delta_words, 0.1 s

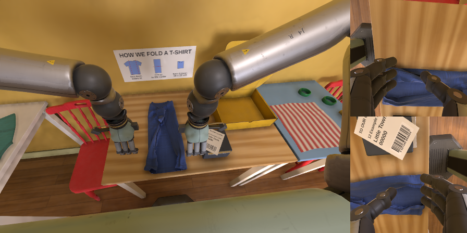R 68 477 230, 0 100 -1, 10 -1 -99, 42, tips 0 -31 145, 23 29 147, 0 29 146, -23 29 146. L -180 497 243, -1 100 -1, -10 1 100, 41, tips 0 30 145, 23 -29 147, 0 -29 147, -23 -29 147. Base. Head -6 53. Camera 624, 0 80 60, 100 0 0

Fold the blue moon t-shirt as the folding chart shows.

R left 15 down 16 near 7 tipaway 0t500500500i500500500m500500500r500500500 L right 18 down 21 near 20 tipaway 0 open 1t500500500i500500500m500500500r500500500 B500500500 E500500
